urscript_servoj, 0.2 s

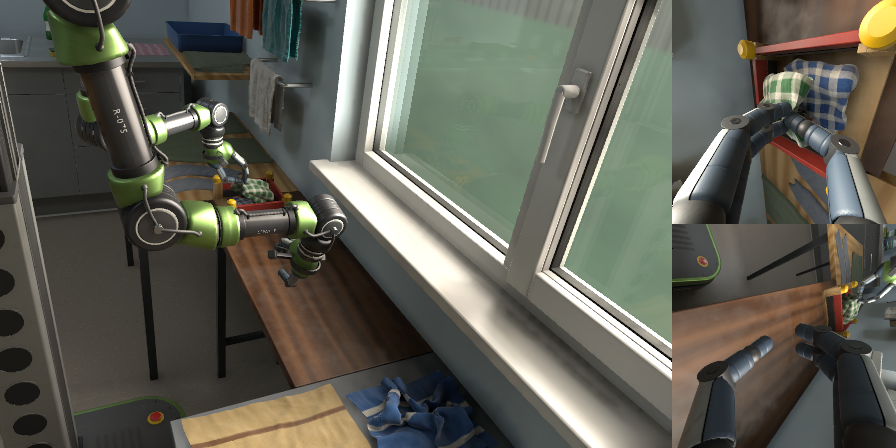R joints -3 4 82 12 -96 -87, 451 -71 120, -12 78 -61, 14 62 77, 24, tips 0 -21 145, 12 20 146, -12 20 146. L joints 33 -1 93 1 -90 -40, 492 409 123, 66 -9 -74, -74 9 -67, 0, tips 0 9 144, 12 0 145, -12 0 145. Torso joints 779. Base. Camera 63 -1060 822, 41 78 -48, 91 -41 10
servoj([-0.0463, 0.0768, 1.4341, 0.2075, -1.6820, -1.5116]) # right
rq_move(206) # right
set_thumb([0.000, -0.021, 0.145]) # right
set_index([0.012, 0.020, 0.146]) # right
set_middle([-0.012, 0.020, 0.146]) # right
servoj([0.5696, -0.0210, 1.6203, 0.0255, -1.5759, -0.6993]) # left
rq_move(255) # left
set_thumb([0.000, 0.009, 0.144]) # left
set_index([0.012, 0.000, 0.145]) # left
set_middle([-0.012, 0.000, 0.145]) # left
set_torso([0.779])
set_base([0.000, 0.000, 0.0000])

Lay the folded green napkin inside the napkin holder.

set_thumb([0.000, -0.022, 0.145]) # right
servoj([0.5863, -0.0439, 1.6104, 0.0253, -1.5438, -0.7104]) # left
set_thumb([0.000, -0.019, 0.126]) # left
set_index([0.012, 0.021, 0.132]) # left
set_middle([-0.012, 0.021, 0.133]) # left
